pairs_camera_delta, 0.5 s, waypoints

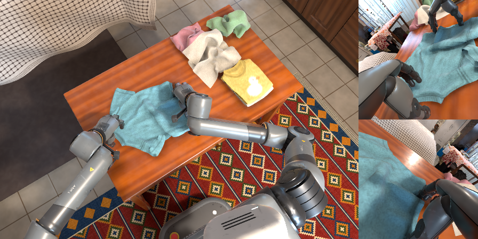R 9 -63 1157, 0 35 94, -40 -86 32, 89, tips 18 -7 122, 28 94 126, 6 105 125, -18 105 121. L -233 57 1082, 1 36 93, -25 91 -34, 55, tips 17 -13 124, 27 -82 125, 6 -85 125, -16 -82 121. Base. Camera 1834, -1 -36 -93

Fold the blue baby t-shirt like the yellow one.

R: position x=+1 y=+2 z=+4 rotation rx=-0.7 ry=+0.5 rz=-0.2 grip=-1 thumb thumb_x=+0 thumb_y=+0 thumb_z=+0 index index_x=+0 index_y=-2 index_z=+1 middle middle_x=+0 middle_y=+0 middle_z=+0 ring ring_x=+0 ring_y=+0 ring_z=+0 | L: position x=+29 y=+10 z=-6 rotation rx=-0.5 ry=+0.4 rz=+0.9 grip=-15 thumb thumb_x=+0 thumb_y=-7 thumb_z=-1 index index_x=+0 index_y=+9 index_z=+0 middle middle_x=+0 middle_y=+9 middle_z=+0 ring ring_x=+0 ring_y=+8 ring_z=+0 | base forward=+0 left=+0 turn_left=+0.0
